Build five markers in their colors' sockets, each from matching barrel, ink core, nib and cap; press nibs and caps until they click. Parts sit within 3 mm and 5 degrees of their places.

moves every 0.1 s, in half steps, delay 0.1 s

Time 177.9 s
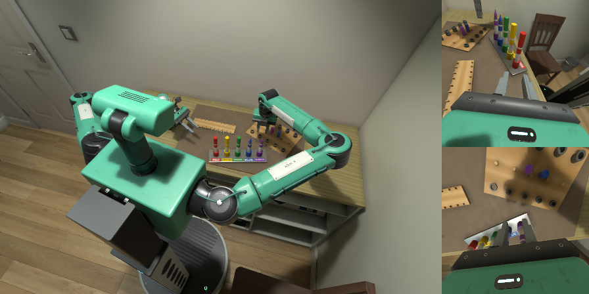C553 R555729445499600500596501473030e592656360 L468729446574544449444499417030e336692457

R590552548e490530531
R584550545
R566540537
R547528525
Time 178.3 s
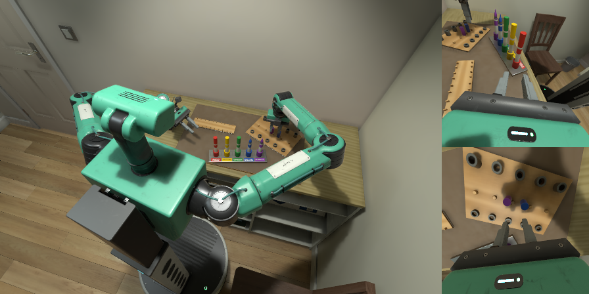C553 R574740455499600500596501473030e591662365 L468729446574544449444499417030e336692457

R523512514
hold
hold
hold
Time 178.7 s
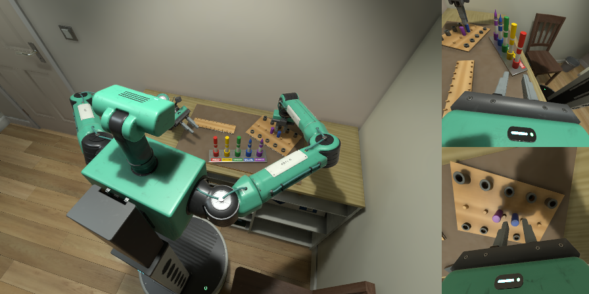C553 R580744459500600501596500473030e590665368 L468729446574544449444499417030e336692457

hold
hold
R500506497
R499514496
R499524496
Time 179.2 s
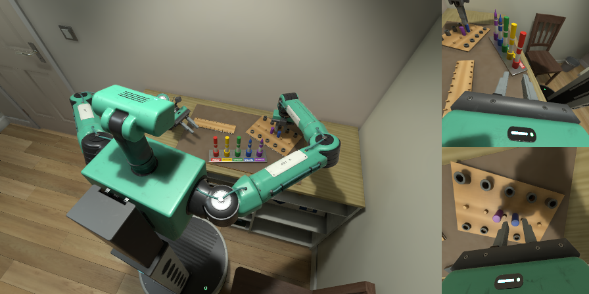C553 R580744459500600501596500473030e590666367 L468729446574544449444499417030e336692457

R499524499501502499500
R499520499
R497514497500500500500
hold
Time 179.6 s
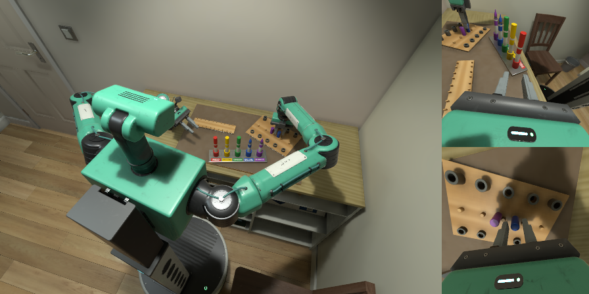C553 R580749458501600501596500473030e590668368 L468729446574544449444499417030e336693457

hold
R501498499500500500470
hold
R499498499
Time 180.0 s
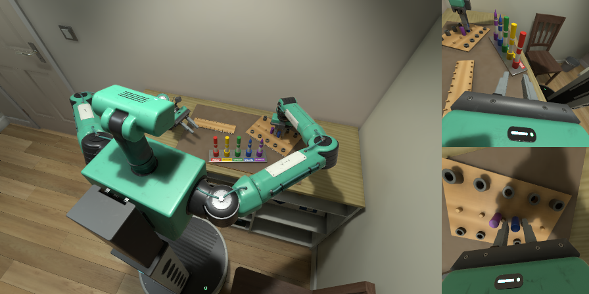C553 R580750458500600501596500473019e589669368 L468729446574544449444499417030e336692457

hold
hold
hold
hold
R500468497
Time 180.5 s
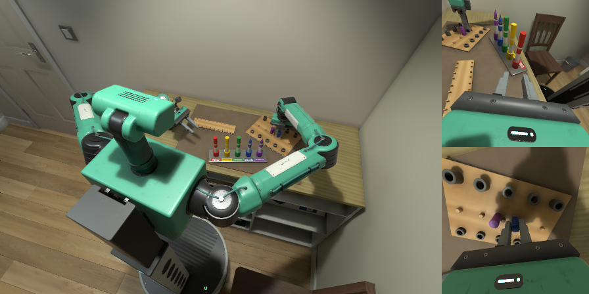C553 R580750458500600501596500473017e589669368 L468729446574544449444499417030e336693457

R495440494
R471426478
R445432458e510460472
R427436445e510458469
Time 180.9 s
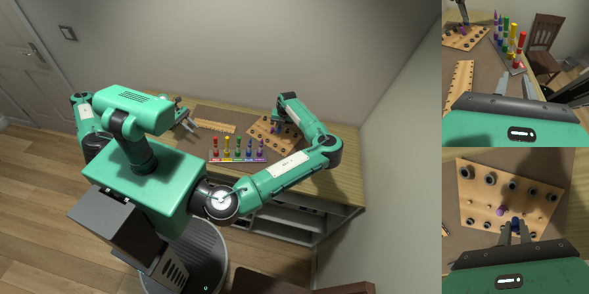C553 R575737454501600501596500473017e591662364 L468729446574544449444499417030e336692457

R418438440
R416442438
R418444440
R416442438
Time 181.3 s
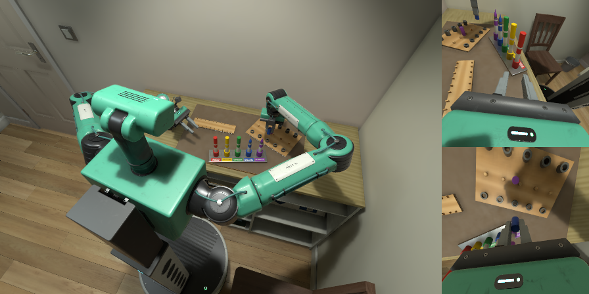C553 R560726444501600501596500473017e593656358 L467729446574544449444499417030e336692457

R419444439e499466482
R418444440e496464487
R422448441e493472495
R441468456e496482498
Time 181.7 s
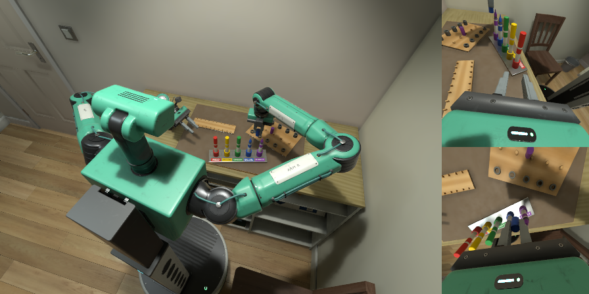C553 R543715431501600501596500473017e593649353 L468729446574544449444499417030e336692457

R466494474
R485504489
R496502496499498501500
hold
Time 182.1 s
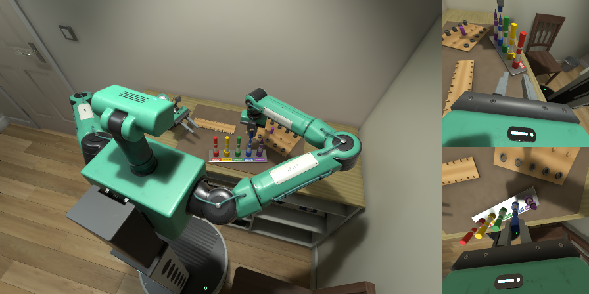C553 R536713427500600501596500473017e593646353 L468729446574544449444499417030e336692457

hold
R497506497
R497516497
R497530497
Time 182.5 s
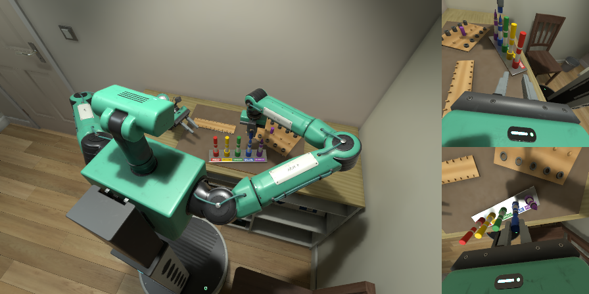C553 R536714427500600500596500474017e593647353 L467729446574544449444499417030e336692457

R500538497501500501500
R500536497
R500528497
R500524497
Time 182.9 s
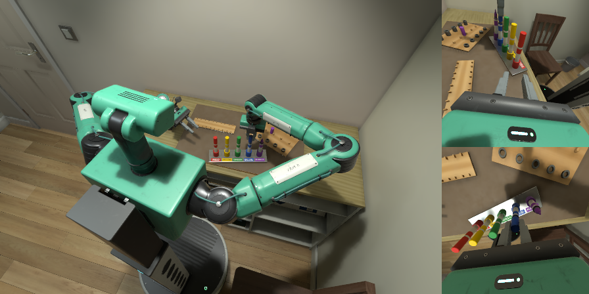C553 R536721427499600501596501474017e593650354 L468729446574544449444499417030e336692457

R500524497
R499528496
R500536497e498510510
hold
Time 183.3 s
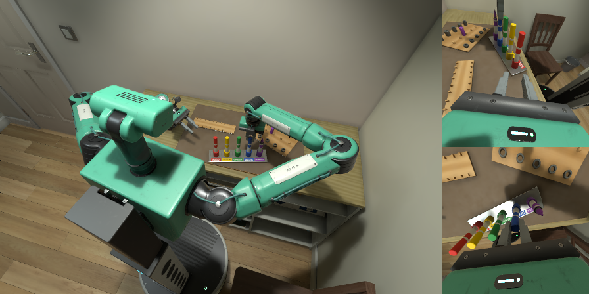C553 R536723427500600502596501474017e593652354 L467729445574544449444499417030e336692457

R503536497
hold
hold
R500516494499500501513
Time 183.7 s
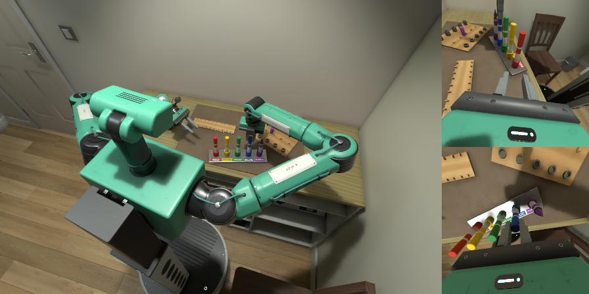C553 R536723427500600502596500474017e593651355 L467729446574544449444499417030e336693457

R500502494
R502498496
hold
hold
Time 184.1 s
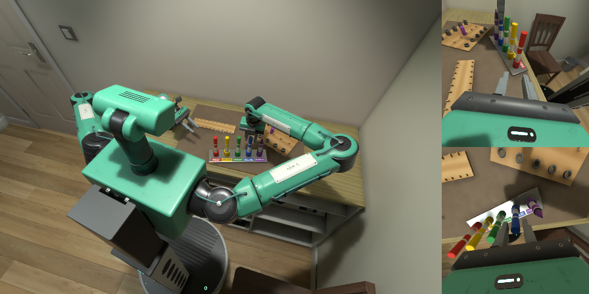C553 R536724427500600501596501474030e593651354 L468729446574544449444498417030e336693457

hold
hold
hold
hold
